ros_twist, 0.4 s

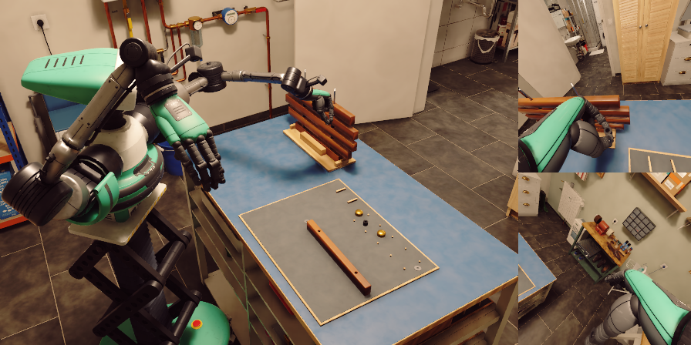R 430 -321 594, 0 0 -100, 88 -48 0, 96, tips 15 -12 123, 21 106 124, 4 106 125, -13 107 122, -28 104 102. L 542 492 255, 36 -11 -93, -32 -95 -1, 3, tips 15 -33 124, 16 -60 125, 7 -44 64, -10 -42 57, -22 -41 52. Base. Camera 770 -975 1096, -26 77 -58, 96 29 -5

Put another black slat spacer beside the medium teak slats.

right_twist: {linear: {x: 0.000, y: 0.000, z: 0.000}, angular: {x: 0.00, y: 0.00, z: 0.00}}
right_gripper: {position: 0.096}
right_thumb: {thumb_x: 0.000, thumb_y: 0.000, thumb_z: 0.000}
right_index: {index_x: 0.000, index_y: 0.000, index_z: 0.000}
right_middle: {middle_x: 0.000, middle_y: 0.000, middle_z: 0.000}
right_ring: {ring_x: 0.000, ring_y: 0.000, ring_z: 0.000}
right_little: {little_x: 0.000, little_y: 0.000, little_z: 0.000}
left_twist: {linear: {x: -0.081, y: 0.153, z: 0.163}, angular: {x: 0.00, y: 0.00, z: 0.25}}
left_gripper: {position: 0.000}
left_thumb: {thumb_x: 0.000, thumb_y: 0.000, thumb_z: 0.000}
left_index: {index_x: 0.000, index_y: 0.000, index_z: 0.000}
left_middle: {middle_x: 0.000, middle_y: 0.000, middle_z: 0.000}
left_ring: {ring_x: 0.000, ring_y: 0.000, ring_z: 0.000}
left_little: {little_x: 0.000, little_y: 0.000, little_z: 0.000}
cmd_vel: {linear: {x: 0.000, y: 0.000}, angular: {z: 0.000}}
